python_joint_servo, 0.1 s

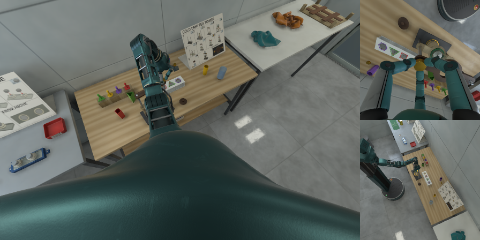R joints -21 50 64 -39 -100 -114, 622 131 292, 0 1 -100, -55 84 1, 22, tips 0 -19 151, 17 10 151, -17 10 152. Torso joints 770. Base. Camera 91 3 883, 43 2 -90, 6 -100 0
arm.servo_j([-0.359, 0.871, 1.109, -0.685, -1.747, -1.996])
arm.gripper.move(0.022)
arm.move_thumb(0.000, -0.019, 0.151)
arm.move_index(0.017, 0.010, 0.151)
arm.move_middle(-0.017, 0.010, 0.152)
torso.move(0.770)
base.move(0.000, 0.000, 0.000)

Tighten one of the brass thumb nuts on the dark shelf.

arm.servo_j([-0.362, 1.021, 0.789, -0.723, -1.910, -1.552])
arm.gripper.move(0.008)
arm.move_thumb(0.000, -0.011, 0.148)
arm.move_index(0.006, 0.003, 0.146)
arm.move_middle(-0.006, 0.003, 0.146)
